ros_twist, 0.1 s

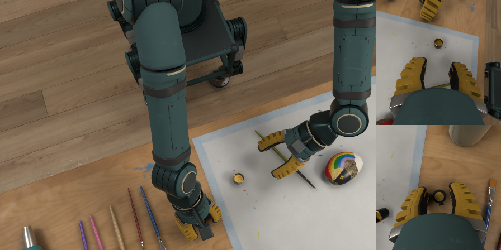R 756 -193 17, 48 15 -87, 30 -95 0, 42. L 678 3 61, 6 -71 -71, -100 -9 0, 46. Camera 793 -246 911, -29 11 -95, 34 94 0

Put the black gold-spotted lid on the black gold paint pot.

right_twist: {linear: {x: -0.001, y: 0.003, z: 0.003}, angular: {x: 0.00, y: 0.00, z: 0.00}}
right_gripper: {position: 0.025}
left_twist: {linear: {x: 0.000, y: 0.000, z: 0.000}, angular: {x: 0.00, y: 0.00, z: 0.00}}
left_gripper: {position: 0.044}
